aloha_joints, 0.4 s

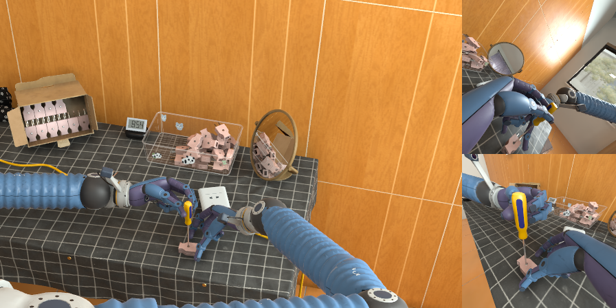R joints 79 66 -94 100 127 -33 -12, 676 -294 628, -31 56 -77, 88 47 -1, 37, tips 15 4 144, 15 78 142, 6 35 80, -9 31 70. L joints 70 20 -85 88 -2 17 152, 671 -270 743, -51 -86 -1, -86 51 -3, 13, tips 17 -27 145, 24 -55 142, 7 -55 142, -9 -29 61. Torso joints 216. Camera -521 -616 1936, 76 15 -64, 23 -97 3
[1.226, 0.353, -1.486, 1.535, -0.043, 0.295, 2.654, 0.11, 0.017, -0.027, 0.145, 0.024, -0.055, 0.142, 0.007, -0.055, 0.142, -0.009, -0.029, 0.061, 1.387, 1.149, -1.633, 1.747, 2.224, -0.573, -0.206, 0.32, 0.015, 0.004, 0.144, 0.015, 0.078, 0.142, 0.006, 0.035, 0.080, -0.009, 0.031, 0.070, 0.216]

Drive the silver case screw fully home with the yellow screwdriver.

[1.323, 0.281, -1.577, 1.359, -0.069, 0.615, 2.743, 0.00, 0.018, -0.057, 0.141, 0.021, -0.040, 0.136, 0.005, -0.041, 0.135, -0.009, -0.029, 0.061, 1.386, 1.148, -1.633, 1.746, 2.224, -0.573, -0.206, 0.32, 0.015, 0.004, 0.144, 0.015, 0.078, 0.142, 0.007, 0.035, 0.080, -0.009, 0.031, 0.070, 0.217]
